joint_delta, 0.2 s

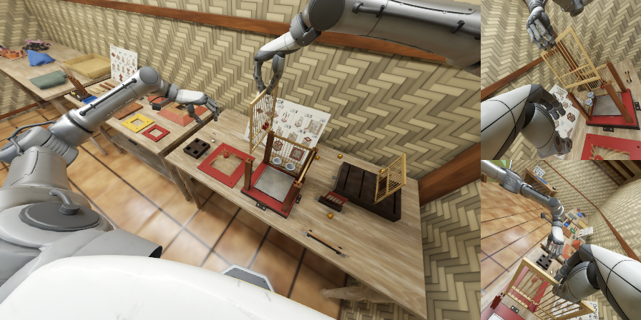R joints 99 39 -68 100 99 -59 6, 610 100 499, 4 0 -100, 23 97 1, 1, tips 17 43 134, 25 60 136, 6 60 136, -11 80 132. L joints 31 70 -18 105 112 -58 -40, 621 328 327, 15 -31 -94, -40 85 -35, 44, tips 14 -20 134, 25 -81 136, 6 -81 135, -11 -82 131. Torso joints 820. Base. Camera 130 27 734, 61 20 -77, 31 -95 0

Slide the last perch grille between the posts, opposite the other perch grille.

R488498494509485511507499t502513495i499492497m500492496 L498500501499502500498501t500499500i500500500m500500500r500499500 B500500500
